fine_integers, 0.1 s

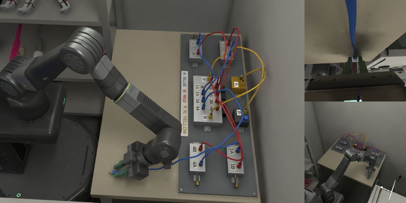R 447 -305 818, -70 -8 -71, 12 -99 0, 20. Base. Camera 584 -811 1948, -3 57 -82, 100 5 0
44658,-30549,81822,28582,1670,-11814,1957,0,0,0

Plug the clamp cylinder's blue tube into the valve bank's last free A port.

44617,-30537,81551,28586,1664,-11808,1957,-1,-9,0
